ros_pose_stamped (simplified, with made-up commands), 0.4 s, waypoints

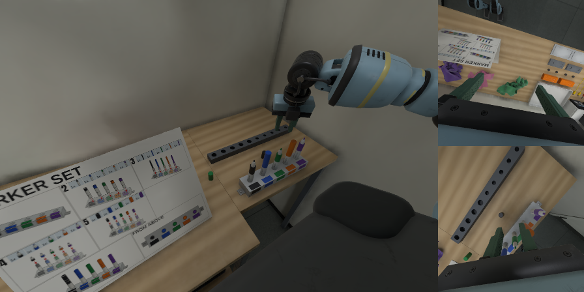R 468 -479 185, 13 -15 -98, -67 -75 3, 34. L 464 374 491, 0 0 -100, 0 100 0, 110. Base. Head -31 42. Camera 182 -43 524, 63 -38 -67, -51 -86 0
right_pose: {position: {x: 0.4682, y: -0.4785, z: 0.1851}, orientation: {x: 0.930, y: -0.353, z: 0.090, w: 0.048}}
right_gripper: {position: 0.0338}
left_pose: {position: {x: 0.4641, y: 0.3737, z: 0.4906}, orientation: {x: -0.001, y: 1.000, z: 0.000, w: 0.000}}
left_gripper: {position: 0.1100}
base: {forward: 0.0000, left: 0.0000, turn_left: 0.000}
head: {pan: -0.539, tilt: 0.739}

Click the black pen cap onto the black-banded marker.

right_pose: {position: {x: 0.4924, y: -0.4706, z: 0.1666}, orientation: {x: 0.992, y: -0.096, z: 0.078, w: 0.014}}
left_pose: {position: {x: 0.4643, y: 0.3737, z: 0.4909}, orientation: {x: -0.001, y: 1.000, z: 0.000, w: 0.000}}
base: {forward: 0.0003, left: 0.0004, turn_left: -0.001}
